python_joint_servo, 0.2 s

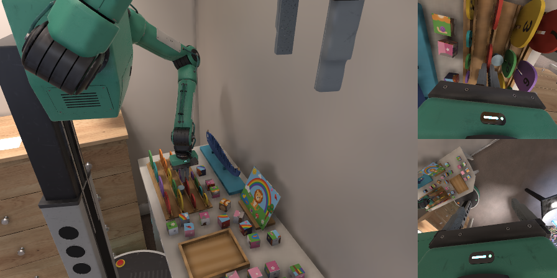R joints 141 -11 103 98 41 84 102, 420 -551 800, 0 0 -100, 0 -100 0, 110. L joints 51 36 -124 106 33 -55 25, 286 176 80, 0 0 -100, -97 -26 0, 5. Torso joints 920. Base. Camera 292 -847 889, 8 85 -52, 99 -11 -2
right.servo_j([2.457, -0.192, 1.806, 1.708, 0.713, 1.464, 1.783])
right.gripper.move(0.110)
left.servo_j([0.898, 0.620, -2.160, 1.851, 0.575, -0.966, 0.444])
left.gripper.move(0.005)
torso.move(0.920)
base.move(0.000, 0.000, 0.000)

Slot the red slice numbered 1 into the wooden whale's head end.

left.servo_j([0.901, 0.624, -2.160, 1.859, 0.576, -0.969, 0.444])
left.gripper.move(0.000)
base.move(0.000, 0.000, -0.001)
